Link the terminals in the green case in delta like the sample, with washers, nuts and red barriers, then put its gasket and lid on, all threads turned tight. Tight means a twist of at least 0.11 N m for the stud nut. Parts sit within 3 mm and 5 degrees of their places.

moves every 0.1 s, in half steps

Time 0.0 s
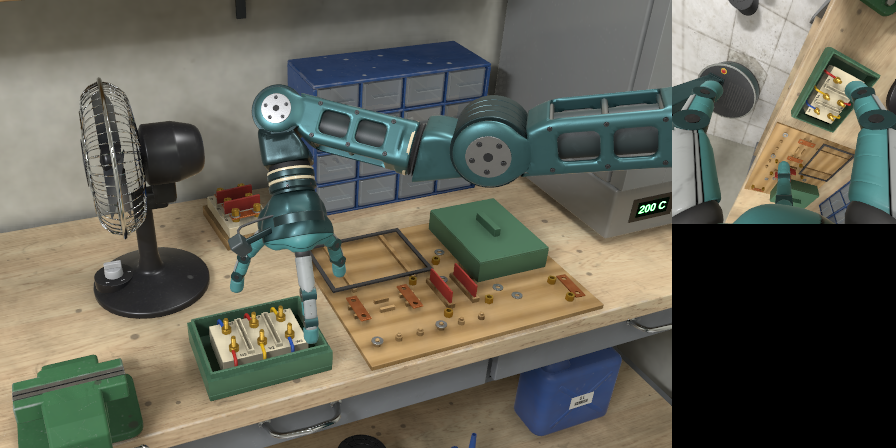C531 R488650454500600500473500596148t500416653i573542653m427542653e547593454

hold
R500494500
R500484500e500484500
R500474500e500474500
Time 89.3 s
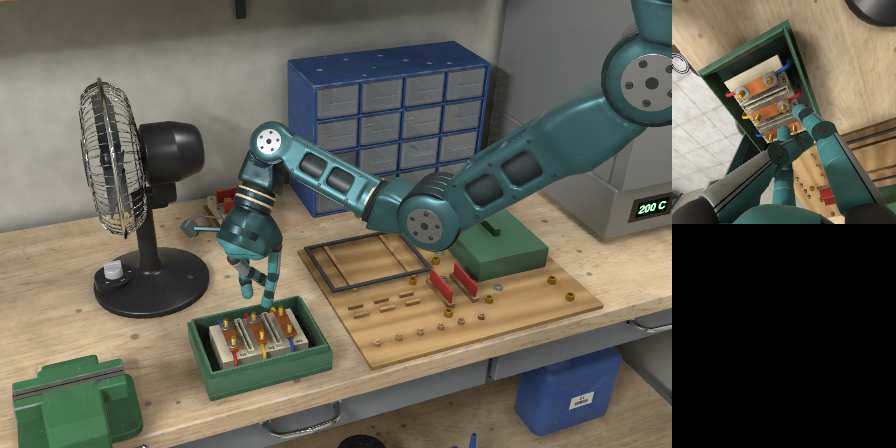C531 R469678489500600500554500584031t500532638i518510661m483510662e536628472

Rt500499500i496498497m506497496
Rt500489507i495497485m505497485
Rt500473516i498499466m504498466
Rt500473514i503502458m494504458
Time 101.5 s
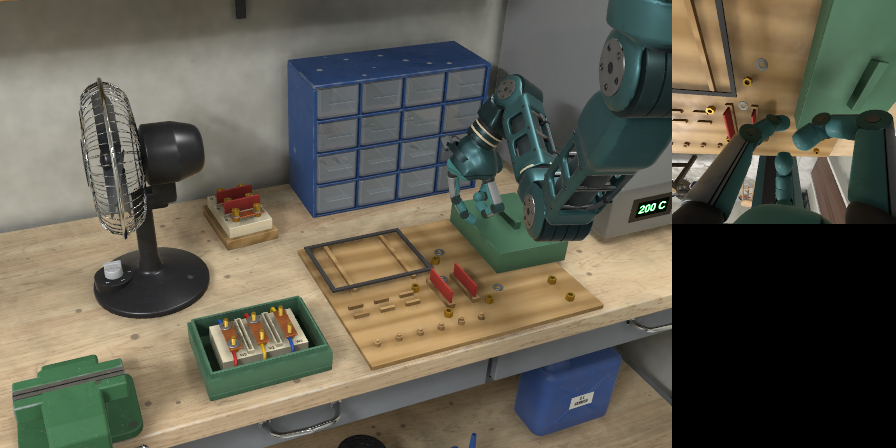C531 R565678548509599493599491495010t500500652i517510612m483510613e583639489

R430522425491504492500
R446540440491504492500
R466550464493504495500
R483552483494502497500
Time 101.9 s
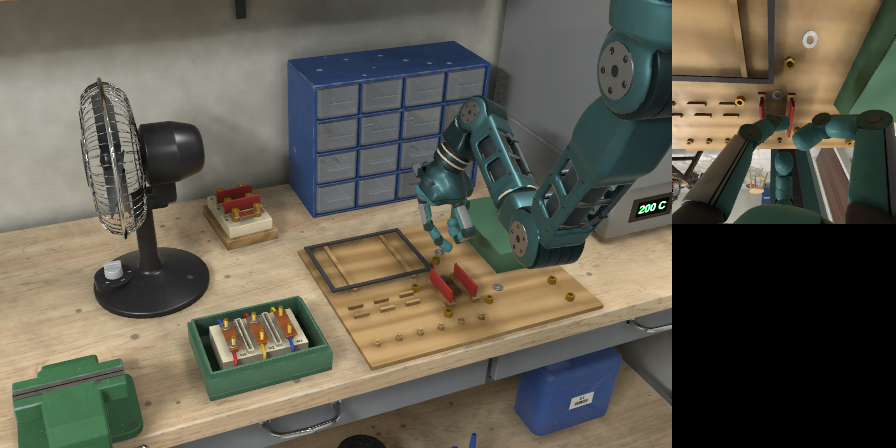C531 R553685535514598486599485493010t500500652i517510612m483510613e578643480

R495540495
R498526500
R500512502500500500500
R500504500
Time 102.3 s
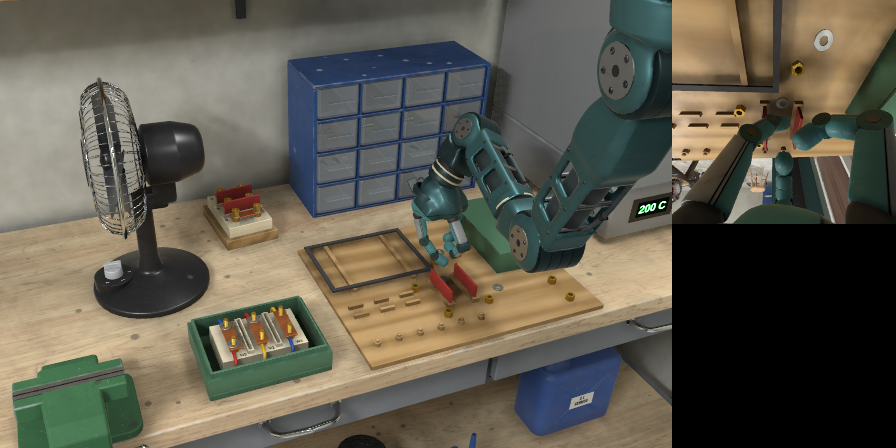C531 R553691535515598485598484493010t500500652i517510612m483510613e578643479

hold
hold
hold
R500506500
R500512502
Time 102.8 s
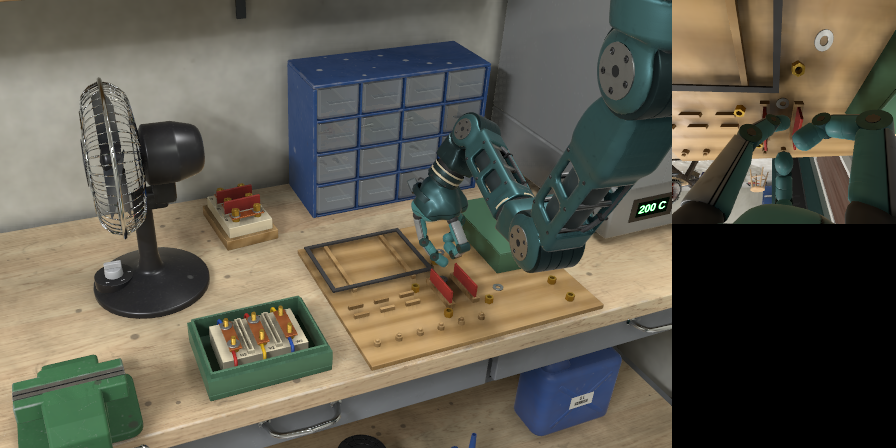C531 R552691535515598485598484493010t500500652i517510612m483510613e578643479

R500516502
R500516502
R500516500
R500514500
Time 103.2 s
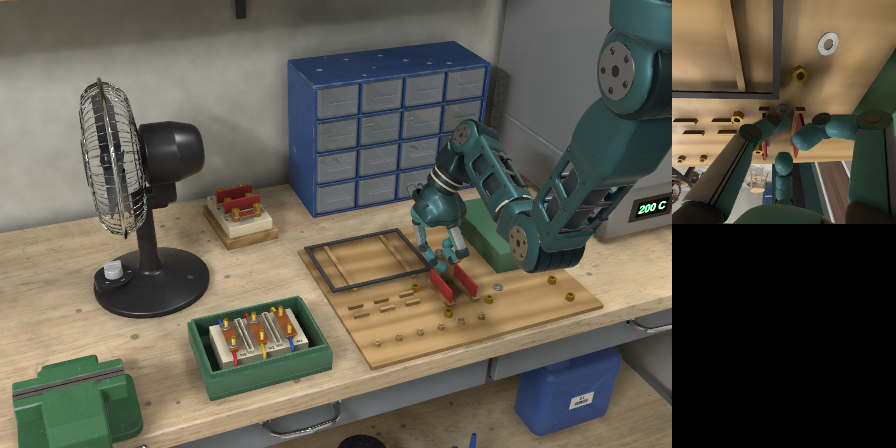C531 R552695535515598485598484493010t500500652i517510612m483510613e578644479

R500512500
R500512498
R500512500
R500512500
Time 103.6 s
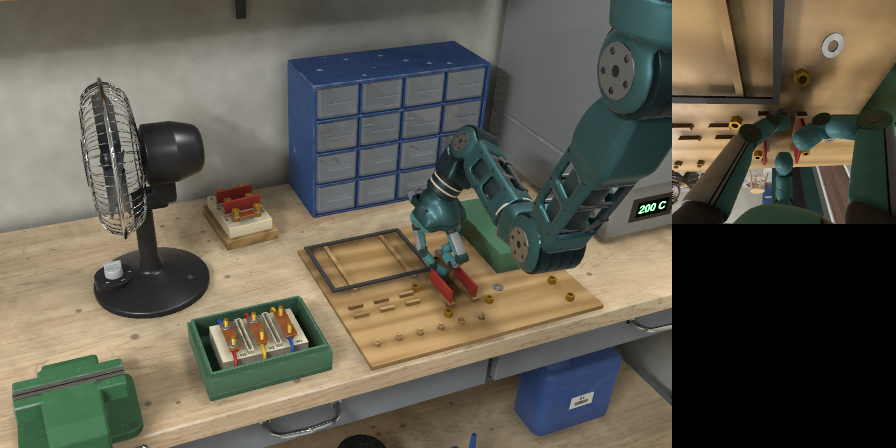C531 R552697535515598485598484493010t500500652i517510612m483510613e578644479

R500512500
R500510500
R503506509
R503504515
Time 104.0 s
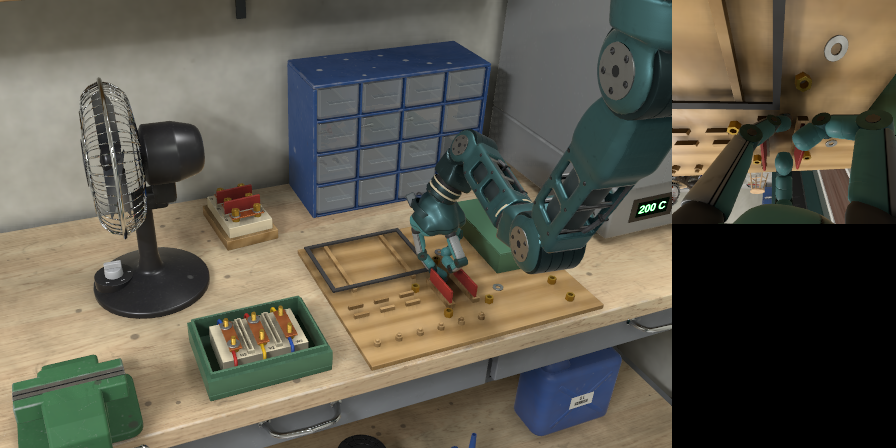C531 R552699535515598485598484493010t500501652i517510612m483510613e578643479

R504502521t500499501
R506502523
R506502521t500498502
R505502517
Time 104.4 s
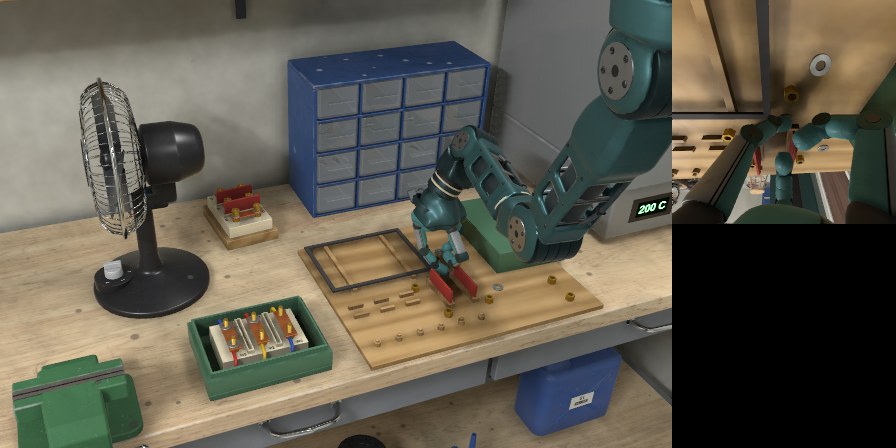C531 R554699540515598485598484493011t500502651i517510612m483510613e578642483

R508502514t500497502
R512502510t500496502
R518502511
R520502512t500496502
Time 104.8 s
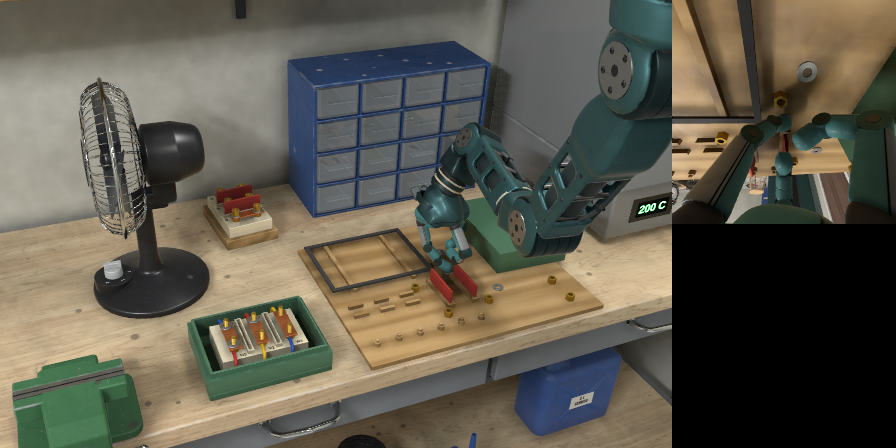C531 R556699542515598485598484493010t500501652i517510612m483510613e579641485

R522502512t500496502
R520504512
R522504512t500496502
R520504512
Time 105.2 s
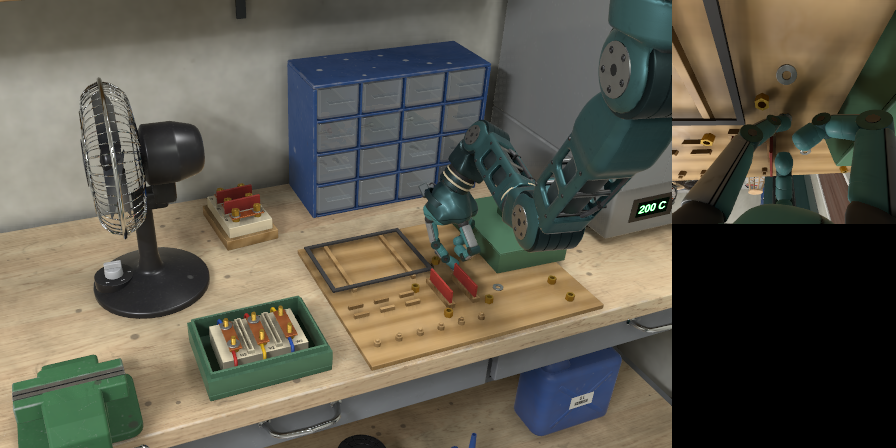C531 R560699545515598485598484493010t500501652i517510612m483510613e580640487

R518504511
R515502509
R509494506t500496503
R502484500
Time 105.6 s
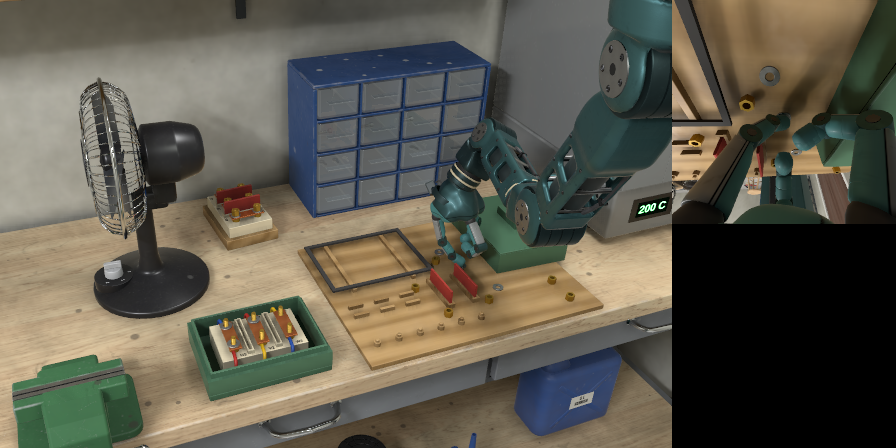C531 R563698547515598485598484493010t500499653i517510612m483510613e581639489

R498472500
R498466498t500502499
R500470500t500503498
R500480500t500503498
